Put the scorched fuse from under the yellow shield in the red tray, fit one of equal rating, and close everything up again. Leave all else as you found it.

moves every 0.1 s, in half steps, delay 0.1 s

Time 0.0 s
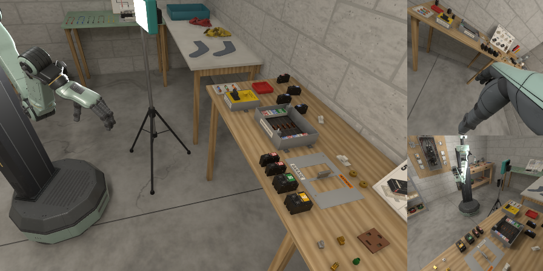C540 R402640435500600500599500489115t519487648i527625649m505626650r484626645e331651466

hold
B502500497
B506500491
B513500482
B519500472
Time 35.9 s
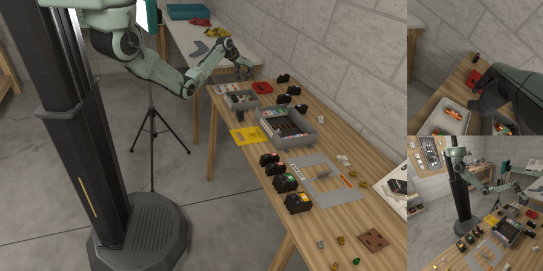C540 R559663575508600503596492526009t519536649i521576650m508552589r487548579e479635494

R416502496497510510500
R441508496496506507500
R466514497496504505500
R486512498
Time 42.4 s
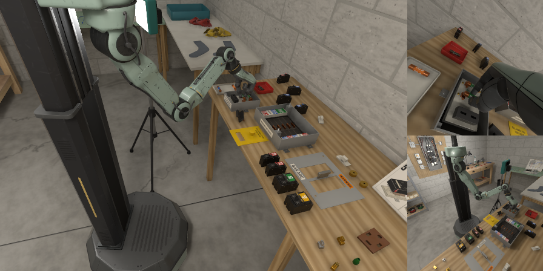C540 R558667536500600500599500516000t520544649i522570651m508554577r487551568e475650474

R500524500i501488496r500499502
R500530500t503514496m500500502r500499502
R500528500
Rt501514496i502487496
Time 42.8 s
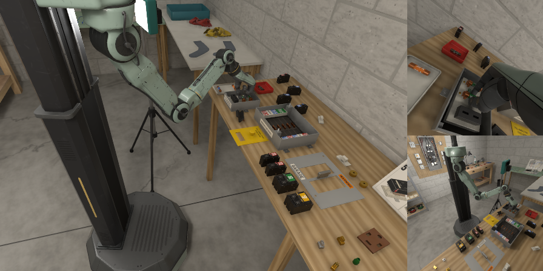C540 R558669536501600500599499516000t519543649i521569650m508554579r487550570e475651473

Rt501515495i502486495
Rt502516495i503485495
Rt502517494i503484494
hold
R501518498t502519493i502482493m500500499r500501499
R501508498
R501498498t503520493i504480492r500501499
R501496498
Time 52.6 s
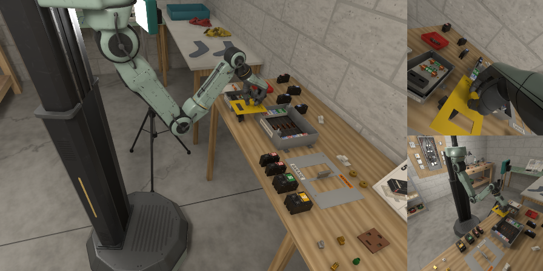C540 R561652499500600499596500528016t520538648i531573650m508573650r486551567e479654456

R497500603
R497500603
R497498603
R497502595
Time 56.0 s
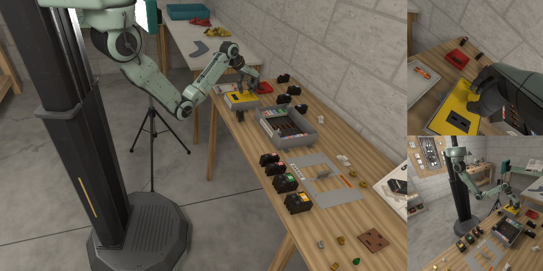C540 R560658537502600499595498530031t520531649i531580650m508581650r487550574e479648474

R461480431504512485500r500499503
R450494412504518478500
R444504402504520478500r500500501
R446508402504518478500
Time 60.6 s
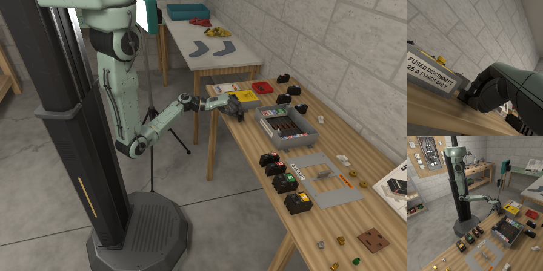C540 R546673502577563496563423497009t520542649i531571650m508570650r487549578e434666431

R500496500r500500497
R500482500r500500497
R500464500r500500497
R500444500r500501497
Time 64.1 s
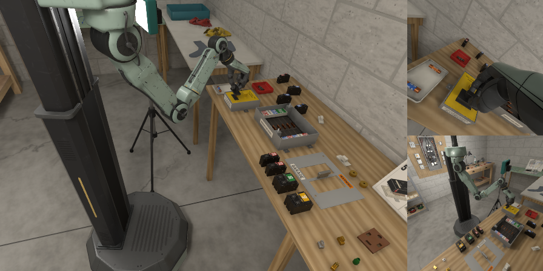C540 R546653533501600501596498529008t520543648i531570650m508570650r486551568e473652472

R500518500
R500510500
hold
hold
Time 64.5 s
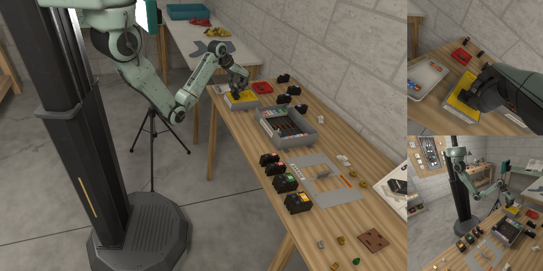C540 R546657533501600501596498529008t520543648i531570650m508570650r486551568e471653471

R500508500t504528488i498485494m499486493
R500516500t505534485i497482493m499483492
R500520500t505535484i497482492m498482491
R500520500m498482491
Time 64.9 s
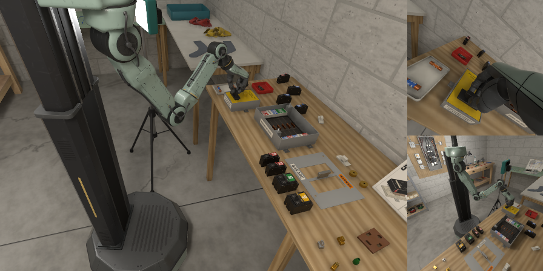C540 R547659533501600501596498529007t520543648i531570650m509570650r486551568e470654470

R498522499
R498532499
R500538500t504536483i496483493
R500544500
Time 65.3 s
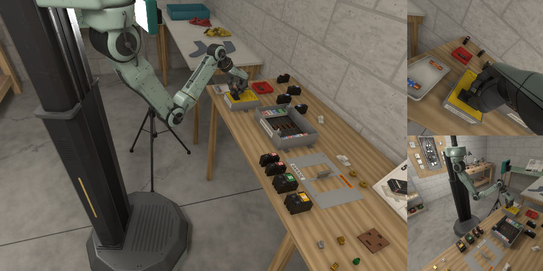C540 R547660533503600502596497529007t520543648i532570649m508570649r486551568e469654469

R500544500
R500544500
hold
hold
R500530500
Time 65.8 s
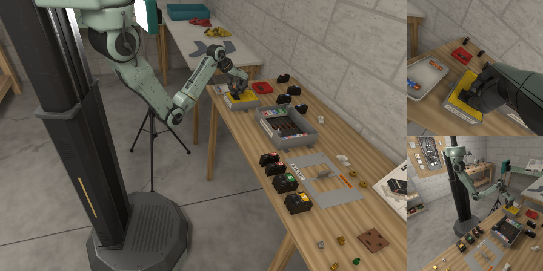C540 R547660533503600503596496529007t519544648i531570649m508570649r486551568e469654468

R500518500
R500506500
R500498500
R500496500
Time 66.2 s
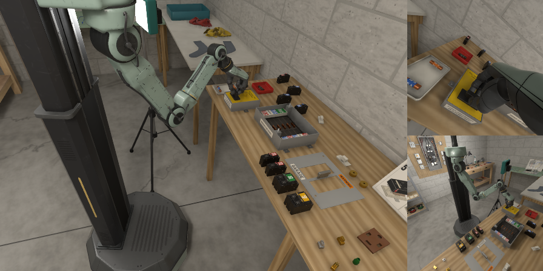C540 R547660533502600502596498529007t520544648i531570649m508570650r486551568e470654469

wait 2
Rt502519494i498491497m499491496
R500496500t500501500i500499500m500499500
Rt500499500i500501500m500501500
hold
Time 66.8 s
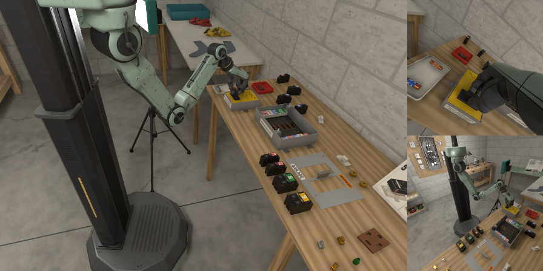C540 R547660533502600501596498529010t519542649i531571650m508571650r486551568e470654469

Rt500500499i500501499m500501499
hold
Rt500496500i500505500m500505500r500500501
R500496500t500491500i500508500m500508500r500498505
R498482499t500488500i500511500m500510500r500499506
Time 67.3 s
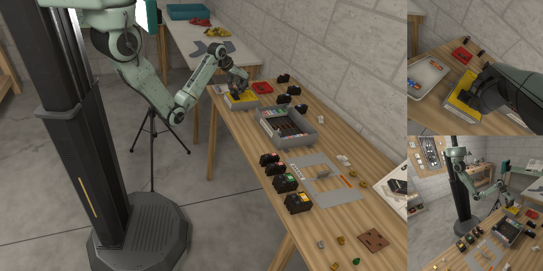C540 R547659533502600502596498529015t519540648i531574649m508574650r486551568e470654470

R498466499t500488500i500511500m500510500r500499507
R496454499501500498500t500489500i500511500m500510500r500499506
R495446496t500490500i500511500m500511500r500499505
R486436496502500494500t500489500i500511500m500511500r500499503
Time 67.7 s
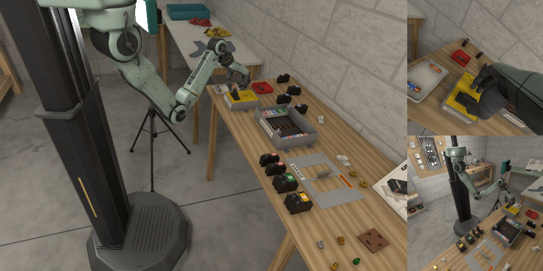C540 R546653533502600502596497529043t519525648i531588649m509587650r487549576e472652472

R479430494503500488500t500489500i500511500m500511500
R473430493504500486500t500489501i500511501m500510500
R474434491504500486500t500489500i500511500m500510500
R479448492501500488500t500489500i500511500m500511500
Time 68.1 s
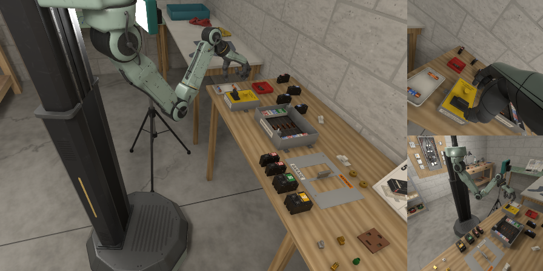C540 R542638532510599504595489529071t519512649i531603650m509601650r487548579e473650476

R485466496500500494500t500489500i500510500m500511500
R492484500501500498500t500489500i500510500m500511500
Rt500489500i500510500m500510500
Rt500490499i500508500m499510500
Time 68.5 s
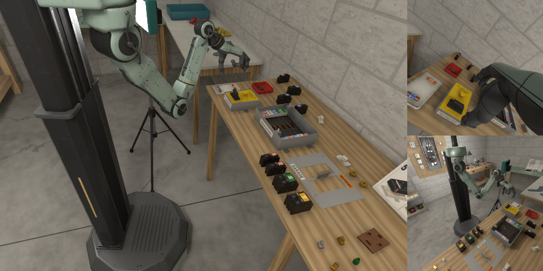C540 R539629531516599505594483529099t519497649i531617650m509615650r487548579e472649478

Ri500504499
Rm500504500
hold
hold
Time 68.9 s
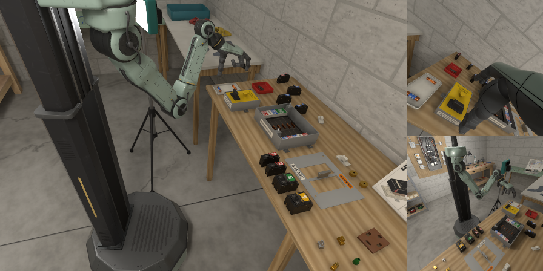C540 R539629531516599505594483529115t519488648i531622650m508625650r487548579e472649478

hold
hold
hold
hold
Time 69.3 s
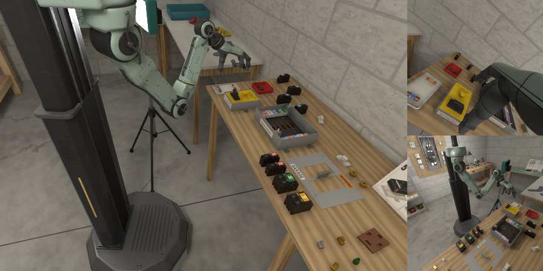C540 R539630531516599505594483529115t519487648i531620651m508626650r487548579e472649478

hold
hold
hold
hold
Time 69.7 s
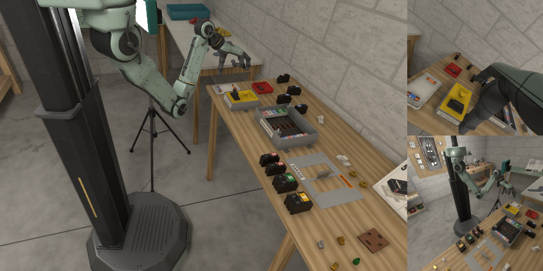C540 R539630531516599505594483529115t519487648i531620651m508626650r487548579e472649478

done
